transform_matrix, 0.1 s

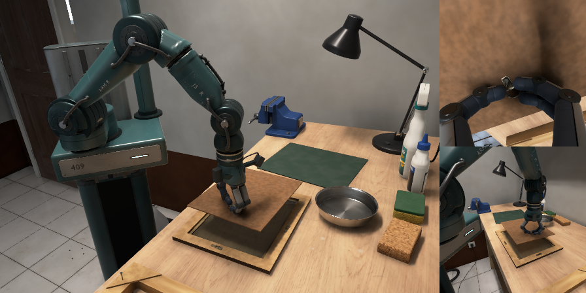R 335 309 79, 0 0 -100, 95 30 -1, 10, tips 0 -14 108, 10 7 110, -10 13 109. Camera 967 145 534, -89 20 -41, 25 97 -7
matrix: -0.303 0.953 -0.004 0.335 0.953 0.303 -0.004 0.309 -0.002 -0.005 -1.000 0.079; gripper: 0.010; thumb: 0.000 -0.014 0.108; index: 0.010 0.007 0.110; middle: -0.010 0.013 0.109

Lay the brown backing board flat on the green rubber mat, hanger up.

matrix: -0.200 0.980 -0.003 0.314 0.980 0.200 0.000 0.328 0.001 -0.003 -1.000 0.083; gripper: 0.000; thumb: 0.000 0.002 0.096; index: 0.010 -0.006 0.100; middle: -0.010 -0.002 0.101
